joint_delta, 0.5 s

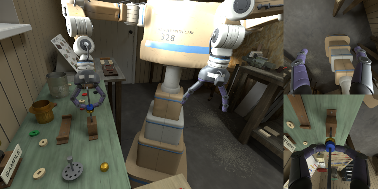R joints 97 52 -114 101 -48 -6 15, 472 -304 127, 34 22 -92, -53 85 1, 21, tips 0 -20 129, 0 17 130. L joints 106 10 -105 92 -77 14 -98, 392 117 190, 0 0 -100, 0 -100 0, 126, tips 0 75 146, 0 -74 147. Torso joints 550. Base. Camera 875 -28 454, -86 -16 -48, -23 97 8

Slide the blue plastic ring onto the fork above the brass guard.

R501497491498508500500485t500503499i500495498 L500499500499500501500500 B500500500
